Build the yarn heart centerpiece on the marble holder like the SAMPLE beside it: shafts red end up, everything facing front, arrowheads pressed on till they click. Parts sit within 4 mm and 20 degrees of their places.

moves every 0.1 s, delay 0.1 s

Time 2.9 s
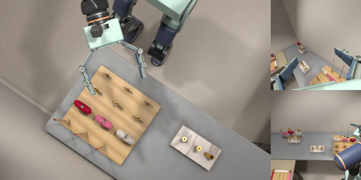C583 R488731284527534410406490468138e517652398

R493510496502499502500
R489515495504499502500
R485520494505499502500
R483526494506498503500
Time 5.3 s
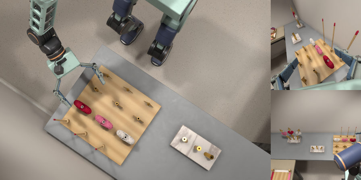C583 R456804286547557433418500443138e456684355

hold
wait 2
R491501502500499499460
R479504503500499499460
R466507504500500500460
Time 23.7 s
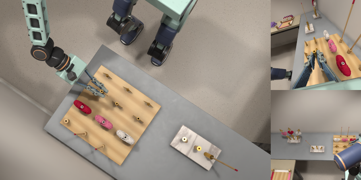C583 R471815289566559454443501418010e436704373

R544479474502499503500
R544479474502500503500
R545479473501500503500
R544479474501500503500
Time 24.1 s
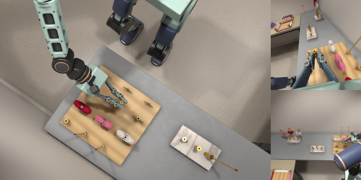C583 R490806278564564457443501418010e444693365

R544479474502500503500
R544479474502500503500
R544478474502500503500
R544478474502500502500
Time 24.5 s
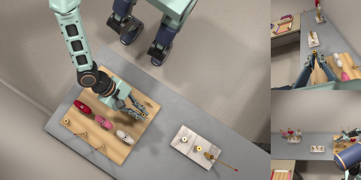C583 R509797267561568459444501417010e457684355

R544478474501500502500
R545479474501500503500
R544479474502500503500
R544478474502500503500
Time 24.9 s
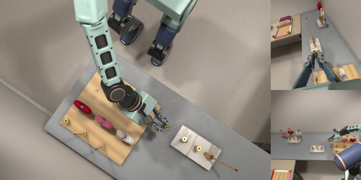C583 R528788256558572462444501417010e472677347

R544478474502500503500
R544479474501500503500
R543479475501500503500
R542479475502500503500
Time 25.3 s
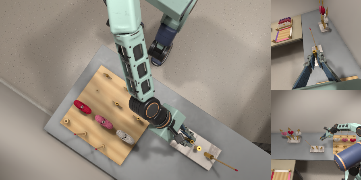C583 R548779244555576464445501417010e491673339

R539480477502500503500
R535483479501500502500
R528486484500500501500
R521490487500500501500
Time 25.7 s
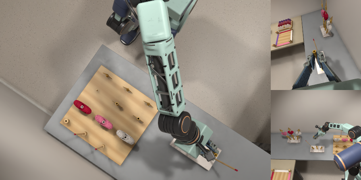C583 R564771235552579467445501416010e506673334

R514493491501501501500
R508496495
R504498498
R501499499499500500500
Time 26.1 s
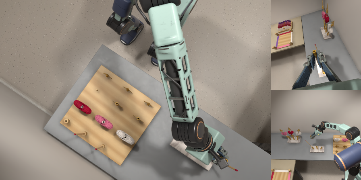C583 R570768232551580468445501417010e512675332

hold
hold
hold
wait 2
R508503495
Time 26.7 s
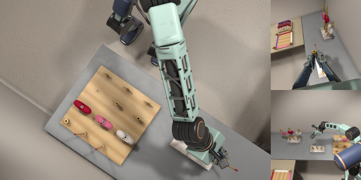C583 R570768232551580467445501417010e512675332

R517507489
R527511483
R532512479
R532512479500500500500
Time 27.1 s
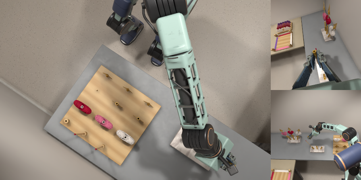C583 R578772226551580468445501417010e516679327

R529511481
R522509486
R515508491
R507507495e499508494
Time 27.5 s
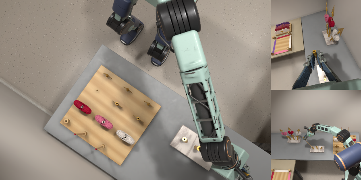C583 R590776219550580468445501416010e525688320

R501506499e495503497
R498505501e496501499
R499505501e498501499
R499505501e499501499
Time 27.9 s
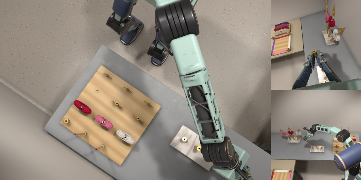C583 R590779219551580467445501416010e524691318

R499504501e499501500
R499503501e499501500
R499503501e499500499
Re500500499
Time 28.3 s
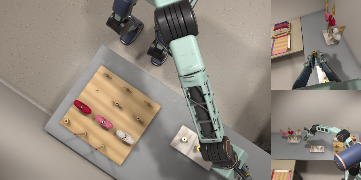C583 R590781219551580468445501416010e524691318

hold
hold
hold
R497509501
R494520503
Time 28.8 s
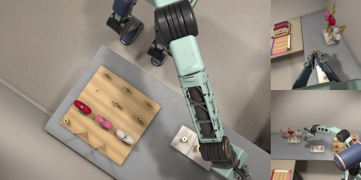C583 R590781219551580468445501416010e524691318

R492530505
R490535507
R489538507
R490537507
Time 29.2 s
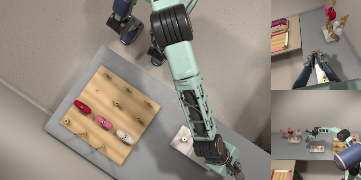C583 R586793221550580468445501416010e521694316

R489538507
R490537507
R490535507
R491531506
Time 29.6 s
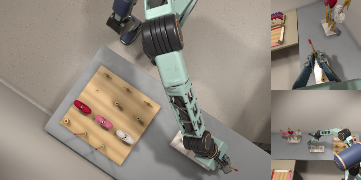C583 R582809224550580468445501417010e516700312

R492525504
R494519504
R496513503500499500500
R498508501
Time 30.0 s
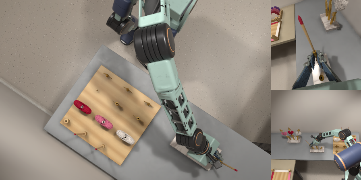C583 R578821227550580468445501417010e512706309

R499504500500500500500
hold
hold
R500500500
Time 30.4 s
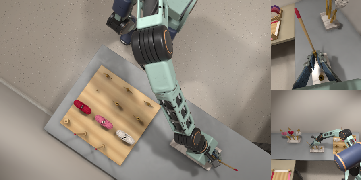C583 R578822227551580468445501416010e510708308

hold
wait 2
R500500500500500500532
hold
hold
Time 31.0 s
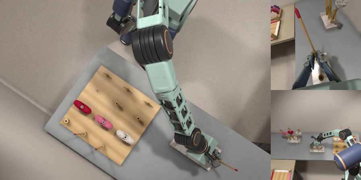C583 R578822227551580468445501416016e511708308

hold
hold
hold
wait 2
R495493503500500500514
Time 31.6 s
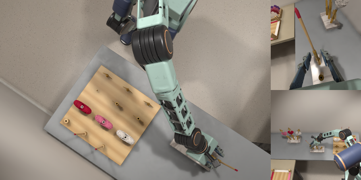C583 R578822227551580468445501416043e511708308

R488486508
R478478512
R470475515
R460481515500500499500
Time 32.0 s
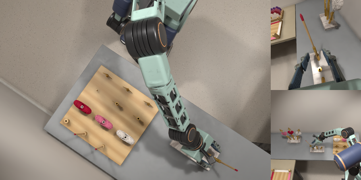C583 R571815230551580467445500417056e506702311

R452490515499500497500
R448498514498500497500
R448501514498500497500
R448502514499500497500
